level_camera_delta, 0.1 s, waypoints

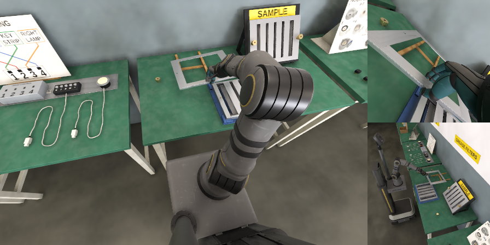R 137 517 549, -2 100 6, -21 -6 98, 15, tips 12 26 103, 20 55 105, 5 52 105. Base. Camera 602, 0 87 50, 100 0 0

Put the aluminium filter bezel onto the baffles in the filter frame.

R563500426500500499485t502515494i499489497m499493496 B500501500
